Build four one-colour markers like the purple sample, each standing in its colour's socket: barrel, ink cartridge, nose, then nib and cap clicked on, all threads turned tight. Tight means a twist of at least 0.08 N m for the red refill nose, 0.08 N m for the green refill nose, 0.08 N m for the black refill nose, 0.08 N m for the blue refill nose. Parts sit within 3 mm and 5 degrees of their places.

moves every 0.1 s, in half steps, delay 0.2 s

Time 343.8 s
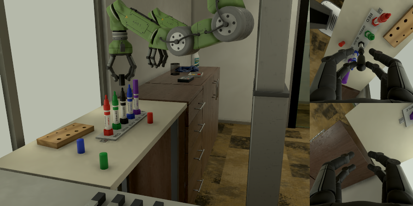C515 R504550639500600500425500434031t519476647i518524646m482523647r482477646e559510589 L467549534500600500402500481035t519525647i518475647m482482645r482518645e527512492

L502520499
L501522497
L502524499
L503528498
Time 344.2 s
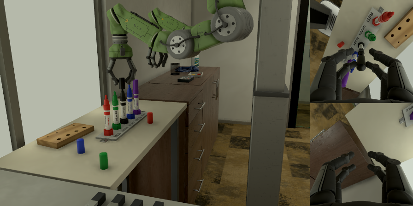C515 R504550639500600500425500434031t519476647i518524646m482523647r482477646e559510589 L467553534500600500402500481035t519525647i518475647m482482645r482518645e527515492

L502526499
L501518497
L501510497
hold
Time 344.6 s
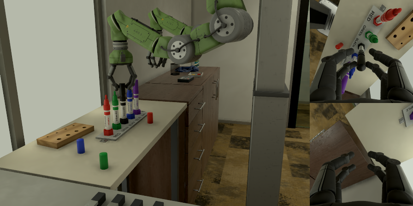C515 R504550639500600500425500434031t519476647i518524646m482523647r482477646e559510589 L467559534500600500402500481035t519525647i518475647m482482645r482518645e527519492

L502500499
hold
hold
Lt500499500i500501500m500497500r500503500
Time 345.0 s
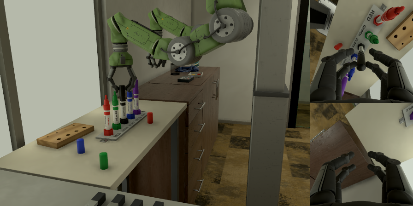C515 R504550639500600500425500434031t519476647i518524646m482523647r482477646e559510589 L467560534500600500402500481035t519525647i518475647m482482645r482518645e527520492

Lm500497499r500503499
hold
Lm500497500r500504500
Lm500495501r500504501
Lm500497501r500502501
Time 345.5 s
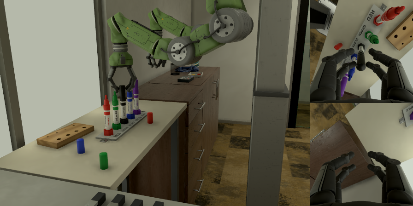C515 R504550639500600500425500434031t519476647i518524646m482523647r482477646e559510589 L467560534500600500402500481033t519524647i518475647m482480645r482520644e527520492

Lm500498501r500501501
Lr500500501
Lm500500501
Lm500500501r500501501
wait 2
L500508507r500500501
L499518517
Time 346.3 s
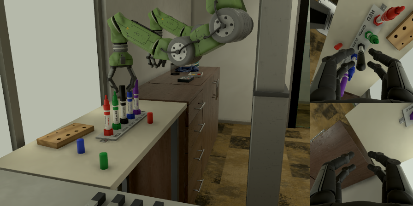C515 R504550639500600500425500434031t519476647i518524646m482523647r482477646e559510589 L467560534500600500402500481033t519524647i518476647m482475647r482524646e527520492

L498526520r500499500
L499534517
L499552510
L501564502
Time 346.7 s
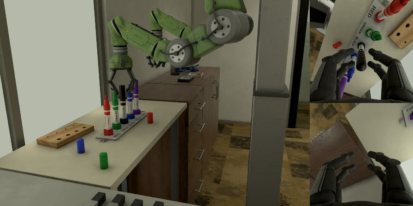C515 R504550639500600500425500434031t519476647i518524646m482523647r482477646e559510589 L466564537500600500402500481033t519524647i518476647m482475647r482524647e526522493

L501560497
L501548497
L503538498
L502530499
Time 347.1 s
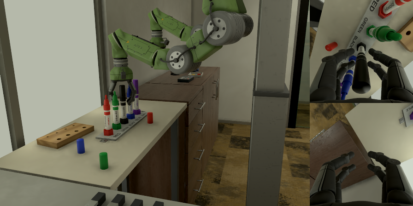C515 R504550639500600500425500434031t519476647i518524646m482523647r482477646e559510589 L466577539500600500402500481033t519524647i518476647m482475647r482524647e527528493

L503528498
L506534494
L506534494
hold
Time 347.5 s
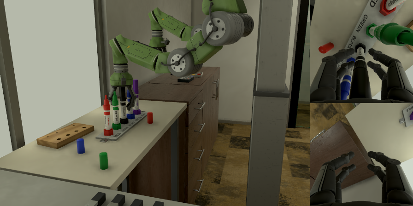C515 R504550639500600500424500434031t519476647i518524646m482523647r482477646e559510589 L466581539499600501402499481033t519524647i518476647m482475647r482524647e527530493

hold
L506520494t500501500i500499500m500499500r500502500
L506500494
L504464495
